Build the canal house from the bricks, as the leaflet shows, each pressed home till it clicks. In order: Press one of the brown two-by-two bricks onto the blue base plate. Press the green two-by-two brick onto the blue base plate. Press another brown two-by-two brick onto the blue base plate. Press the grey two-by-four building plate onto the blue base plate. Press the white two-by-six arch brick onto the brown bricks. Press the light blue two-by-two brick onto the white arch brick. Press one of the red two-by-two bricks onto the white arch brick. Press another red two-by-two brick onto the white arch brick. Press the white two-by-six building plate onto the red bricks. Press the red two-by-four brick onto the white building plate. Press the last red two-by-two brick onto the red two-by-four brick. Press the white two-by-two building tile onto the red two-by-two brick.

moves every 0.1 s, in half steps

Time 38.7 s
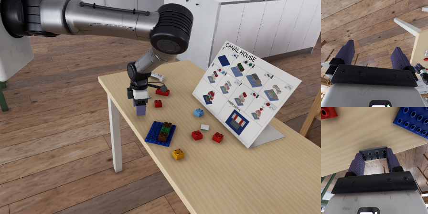C534 R489651467500600500522500402056e514549414 L328588563507600507600493500094e254558522

R537494446500538500500
R537496446500538500500
R539496444500538500500
R537498444500536500500
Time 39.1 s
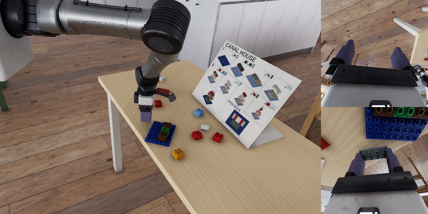C534 R497650455500600500494500400056e509544402 L328588563507600507600493500094e254558522

R537500446500534500500
R533502450498528500500
R530506456500522500500
R522514467500516498500
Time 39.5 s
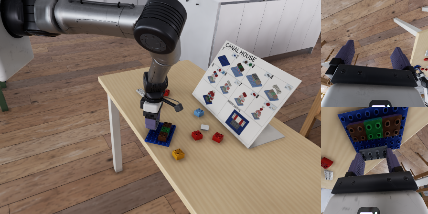C534 R504651445500600500475500403056e506541394 L328588563507600507600493500094e254558522

R515520481
R506518494
hold
hold
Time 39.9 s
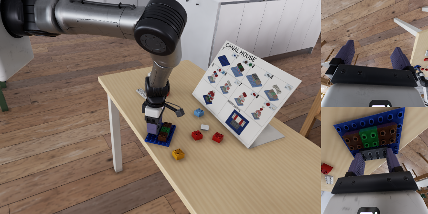C534 R505654443500600500473500404056e506542394 L328588563506600507600493500094e254558522

hold
hold
hold
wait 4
R506502500500500502500
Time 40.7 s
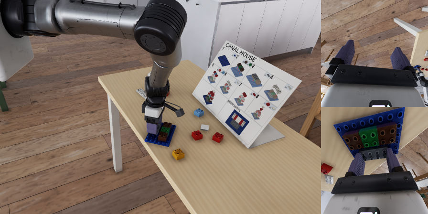C534 R505654443500600500473500404056e506542394 L328588563506600507600493500094e254558522

R512506497
R510506497
R504506500
R500506500
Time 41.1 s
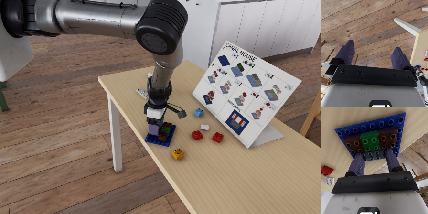C534 R507655443499600500473500404056e507542395 L328588563506600507600493500094e254558522

R500506500
R500506500
R500508500
R500510500
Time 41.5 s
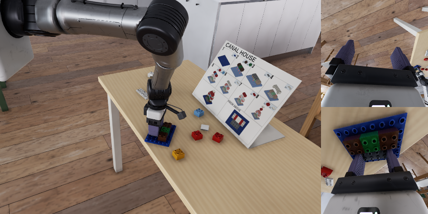C534 R507656443500600500473500404056e507542396 L328588563507600507600493500094e254558522

R498514500
R498520500
R498522500e504514506
R498518500
